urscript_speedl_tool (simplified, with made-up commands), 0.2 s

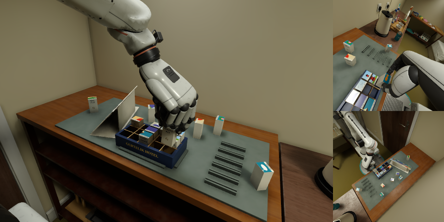R 27 277 446, -6 98 18, 88 14 -46, 19, tips 21 39 176, 22 93 178, 9 64 89, -15 61 79, -31 60 72. Base. Camera 436, 2 46 89, 100 -5 0

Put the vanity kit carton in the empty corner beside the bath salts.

speedl(in_tool([-0.010, 0.014, 0.071, 0.00, 0.00, 0.00]), a=5)
rq_move(249)
set_thumb([0.000, 0.000, 0.000])
set_index([0.000, 0.000, 0.000])
set_middle([0.000, 0.000, 0.000])
set_ring([0.000, 0.000, 0.000])
set_little([0.000, 0.000, 0.000])
set_base([0.000, 0.000, 0.00])
